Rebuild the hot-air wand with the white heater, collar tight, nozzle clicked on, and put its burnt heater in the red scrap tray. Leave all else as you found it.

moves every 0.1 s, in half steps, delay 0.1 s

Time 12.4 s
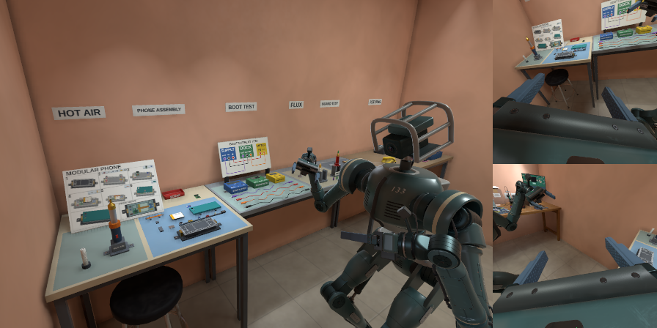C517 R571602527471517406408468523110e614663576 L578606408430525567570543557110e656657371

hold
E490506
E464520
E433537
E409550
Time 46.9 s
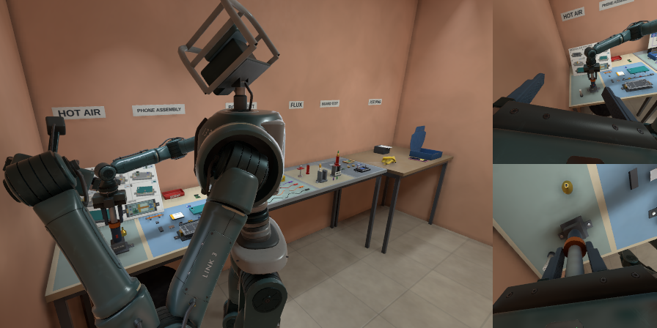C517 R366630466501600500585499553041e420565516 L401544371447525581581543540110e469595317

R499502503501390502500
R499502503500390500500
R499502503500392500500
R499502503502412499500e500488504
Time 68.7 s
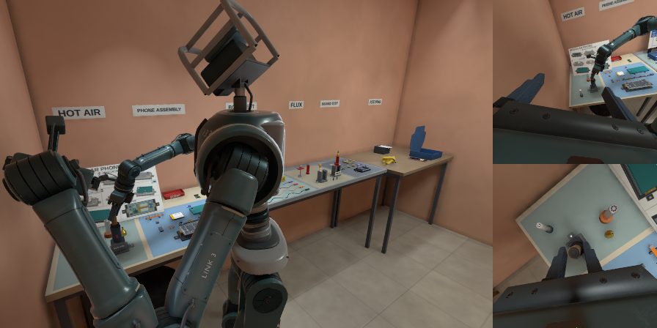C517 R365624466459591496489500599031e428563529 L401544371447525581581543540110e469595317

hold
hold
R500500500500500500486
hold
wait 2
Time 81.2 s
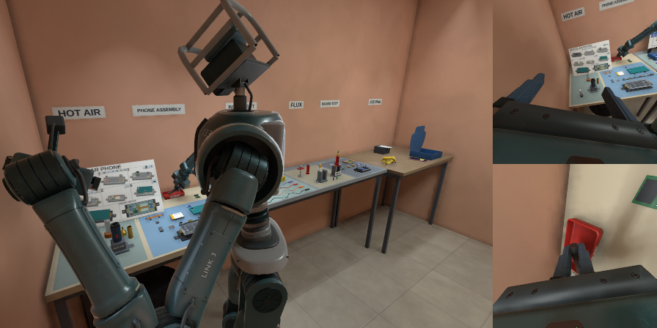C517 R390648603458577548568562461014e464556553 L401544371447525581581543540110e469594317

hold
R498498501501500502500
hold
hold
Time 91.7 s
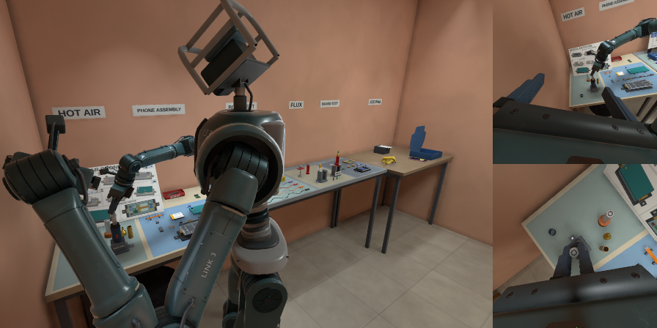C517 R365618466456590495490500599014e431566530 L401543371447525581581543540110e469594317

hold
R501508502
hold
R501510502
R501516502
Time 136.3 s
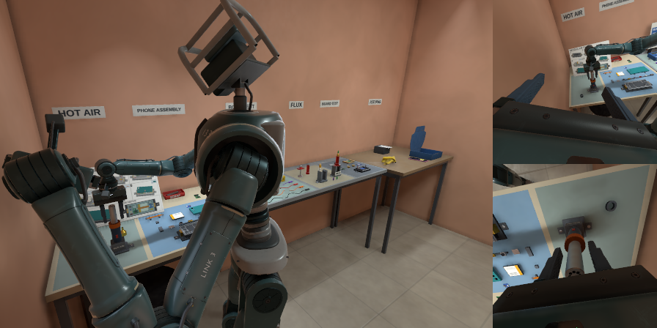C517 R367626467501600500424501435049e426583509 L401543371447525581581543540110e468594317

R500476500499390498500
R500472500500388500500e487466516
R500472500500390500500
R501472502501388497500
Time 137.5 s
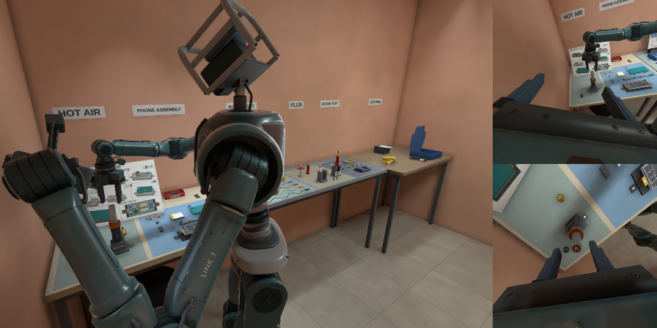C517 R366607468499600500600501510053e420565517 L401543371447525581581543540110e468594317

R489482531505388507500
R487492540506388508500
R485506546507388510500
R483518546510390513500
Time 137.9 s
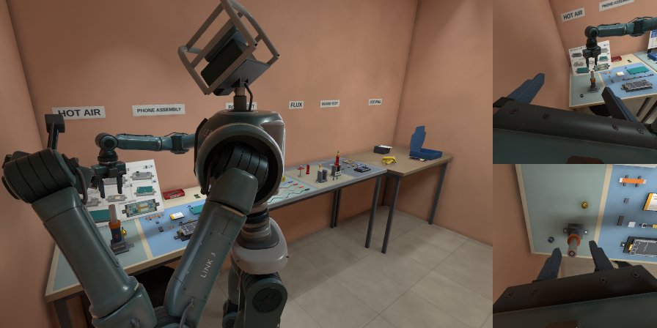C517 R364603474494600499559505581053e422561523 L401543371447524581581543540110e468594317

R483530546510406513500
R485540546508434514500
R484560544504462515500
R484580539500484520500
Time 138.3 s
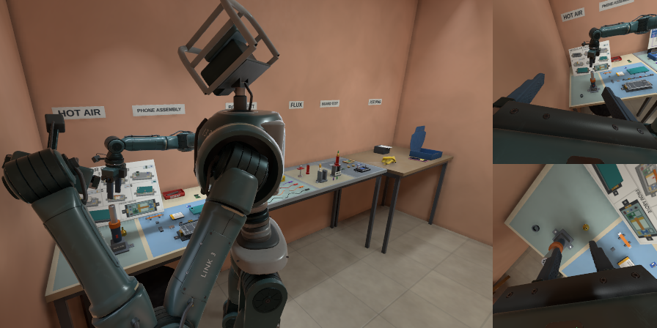C517 R360609485484599498495501600053e428560530 L401543371447524581581543540110e468594317

R486594532498496520500e534522523
R489600524496500521500
R491600515496502521500
R493596509497502519500
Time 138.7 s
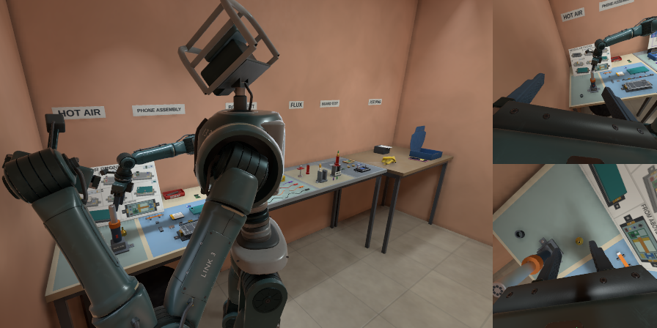C517 R357628492470595496487500599053e435566535 L401543371447525581581543540110e468594317

R496578502497500514500
R498556501498500510500
R500532500
R500514500501500502500
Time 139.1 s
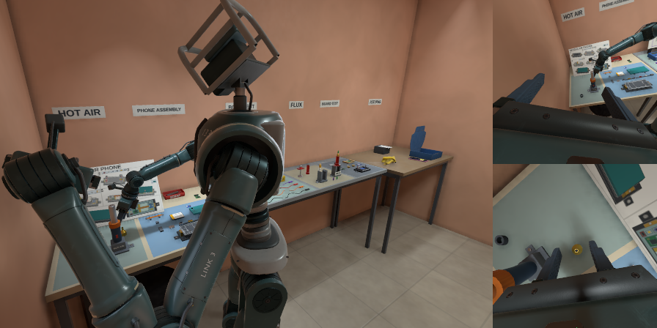C517 R356645494459591495488500599053e438572534 L401543371447525581581543540110e468594317

hold
hold
R500502500
R503514501
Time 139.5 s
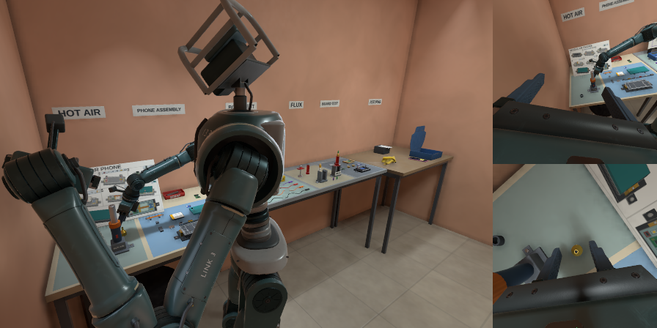C517 R356647494459591495488500599053e438573533 L401543371447525581581543540110e468594317

R503528501
R502544499
R503552497498500501484
R501544497
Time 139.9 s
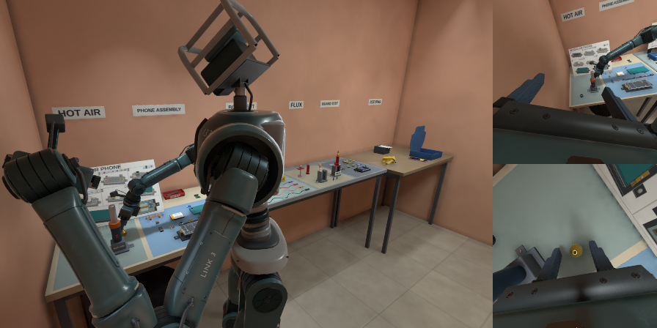C517 R356655494459591495488500599053e438575532 L401543371447525581581543540110e468594317

R500528500
R500514500
hold
hold
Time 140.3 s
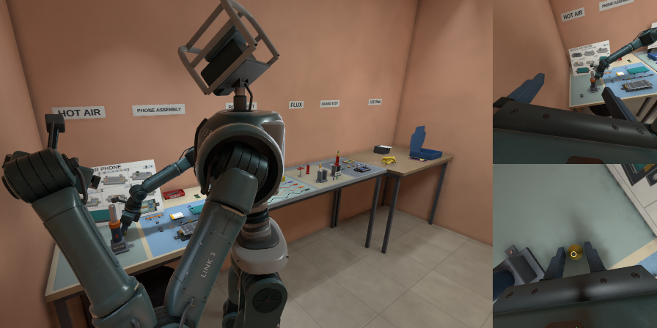C517 R356660494458591495488500599037e438579529 L401543371447525581581543540110e468594317

R500500500500500500478
hold
hold
hold
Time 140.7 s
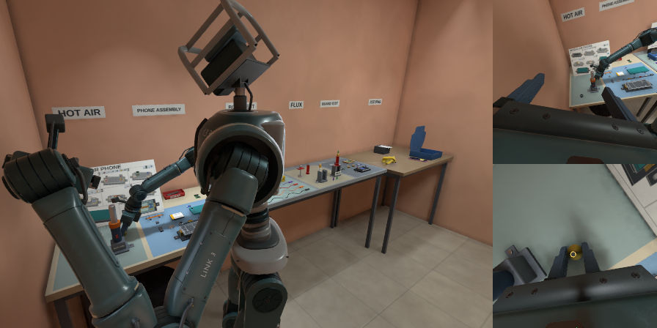C517 R356660494458591495488500599026e438579529 L401543371447525581581543540110e468594317

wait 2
R500482500
R500464500
R500442500
R501428497
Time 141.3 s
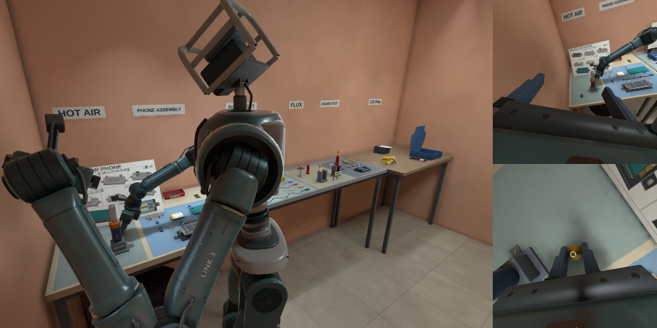C517 R356656494458591495488500599026e438577531 L401543371447525581581543540110e468594317

R502416495
R503406492
R505404487
R507406480502502499500
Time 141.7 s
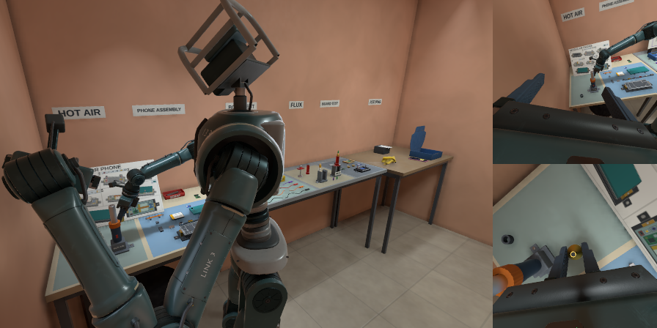C517 R357638492458591495488500599026e439570536 L401543371447525581581543540110e468594317

R506410473
R510410467
R513414460
R515418450
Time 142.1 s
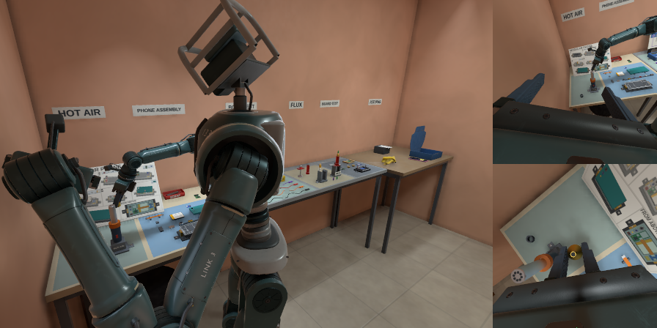C517 R359618487458591495489500599026e438564538 L401543371447525581581543540110e468594317

R520430439
R520448435
R518478440
R516508452
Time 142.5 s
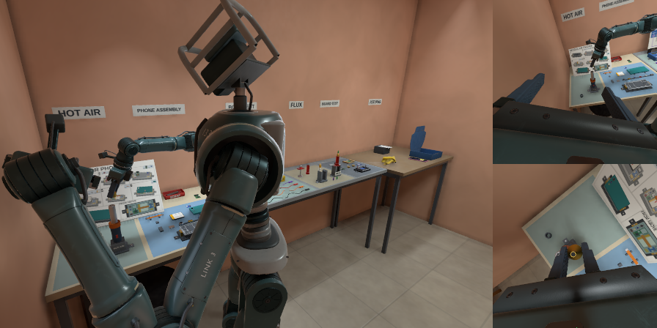C517 R363603474459591495488500599026e432561534 L401543371447525581581543540110e468594317

R511526469
R503530488
R501520497498500501500
hold
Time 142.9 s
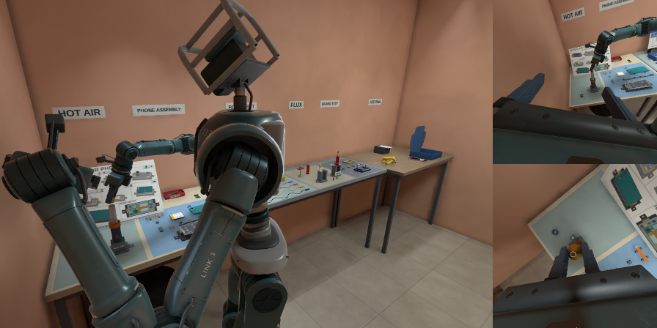C517 R365606467459591496489500599026e430564530 L401543371447525581581543540110e468594317

R500500500
hold
hold
R497504499
R497510497
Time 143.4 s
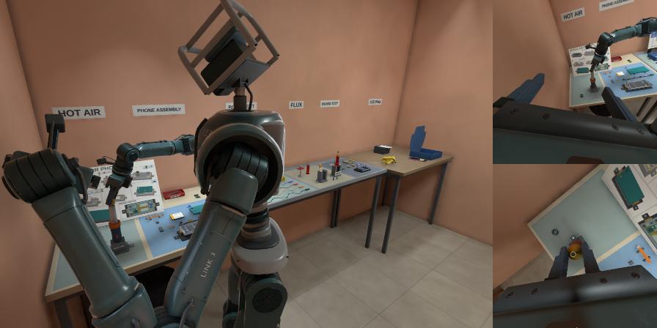C517 R365607467458591495489500599026e430565530 L401543371447525581581543540110e468594317

R498514496
R501514497
R502510499
hold
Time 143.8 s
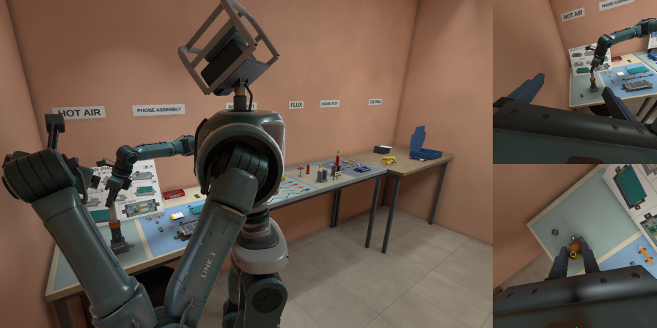C517 R365610466458591495489500599026e430565530 L401543371447525581581543540110e468594317

hold
hold
R500512500
R499520498
R499528498
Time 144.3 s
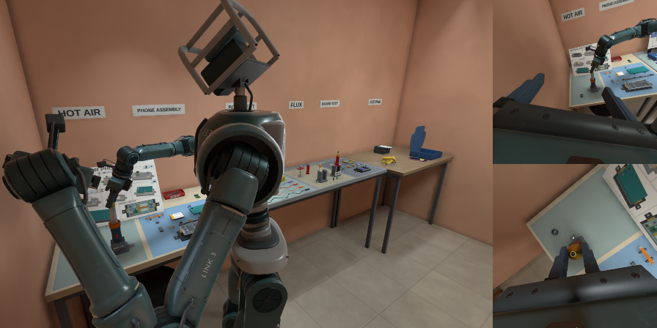C517 R365610466458591495489500599026e430566530 L401543371447525581581543540110e468594317

R499530498
R499536498
R499542498
R499536498
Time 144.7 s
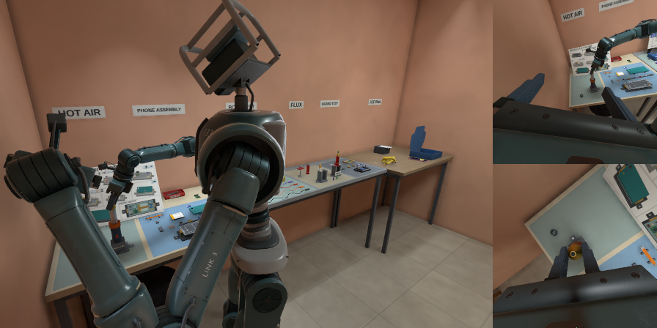C517 R365613466457590495489500599026e431567530 L402543371447524581581543540110e468594317

hold
hold
R499524498
R499514498
R499504498
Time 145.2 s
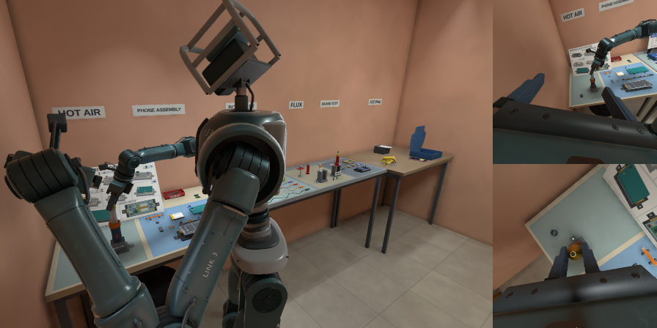C517 R365613466456590495489500599026e431567530 L402543371447524581581543540110e469594317

R499496498
hold
hold
R500500500 L500498500
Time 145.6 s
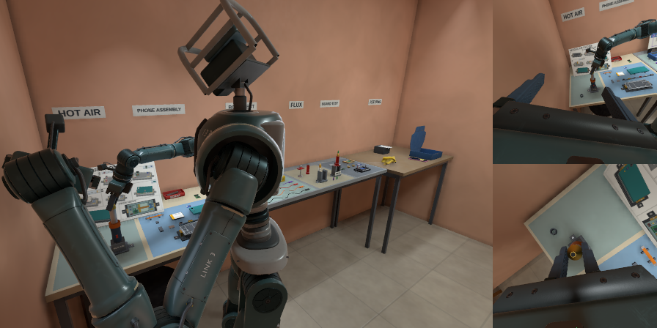C517 R365613466458591495489500599026e430567530 L401543371447525581581543540110e468594317

hold
hold
hold
R500500500500500500510
R500500500500500500508
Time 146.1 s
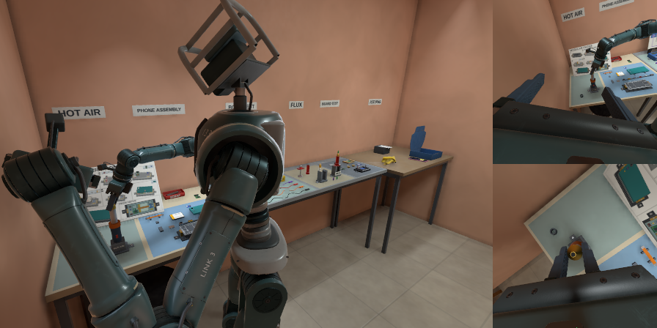C517 R365613466458591495489500599026e430567530 L401543371447525581581543540110e468594317

hold
hold
R500500500500500500526
R500484500
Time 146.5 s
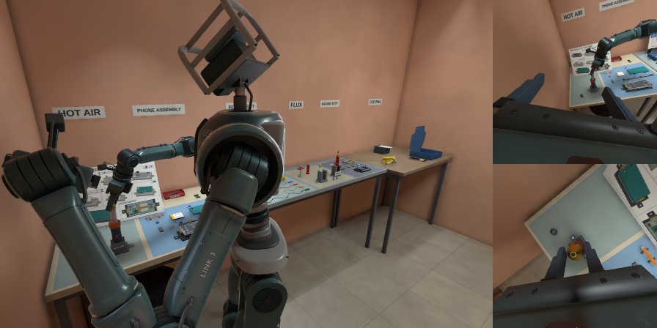C517 R365613466458591495489500599034e430567530 L401543371447525581581543540110e468594317

R500466500
R500452500
R503444501
R516442502
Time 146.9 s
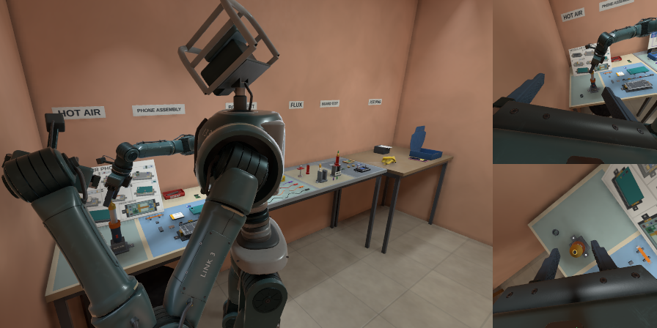C517 R365603466458591495489500599060e429563530 L401543371447525581581543540110e468594317

R532446504
R546450506
R558456508
R551466507
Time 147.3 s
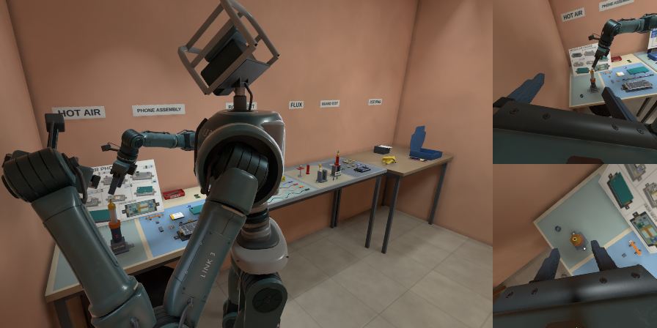C517 R373593467458591495489500599060e431560533 L401543371447525581581543540110e468594317

R535478505
R519488503
hold
hold
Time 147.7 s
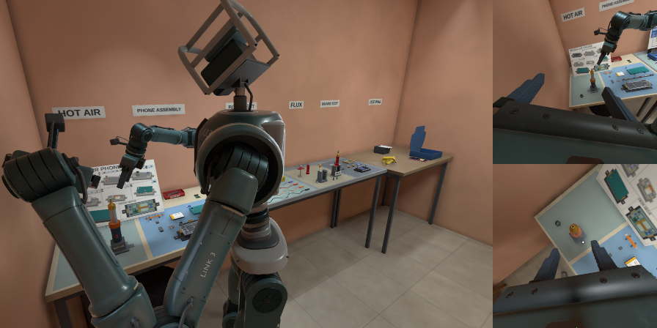C517 R380589468458591495488500599060e433557536 L401543371447524581581543540110e468594317

hold
hold
hold
R499500498
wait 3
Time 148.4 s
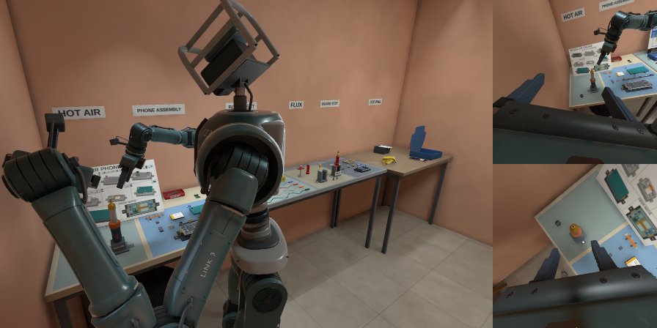C517 R380589468458591495489500599060e433557536 L401543371447525581581543540110e468594317

hold
hold
hold
hold
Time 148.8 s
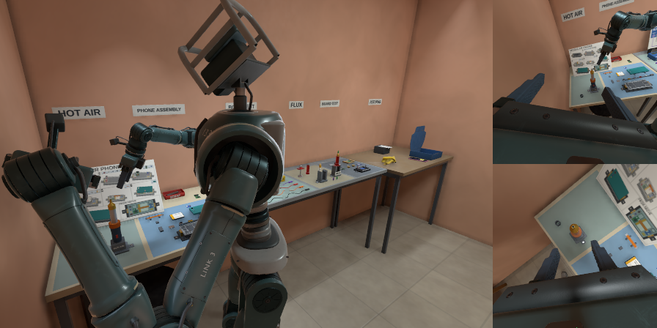C517 R380589468458591495489500599060e433557536 L401543371447525581581543540110e468594317

hold
hold
hold
hold
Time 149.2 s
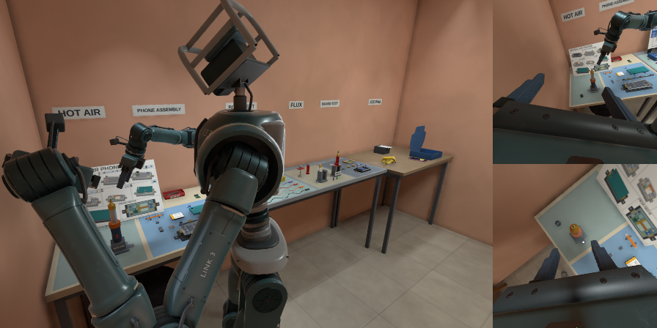C517 R380589468458591495489500599060e433557536 L401543371447525581581543540110e468594317

done
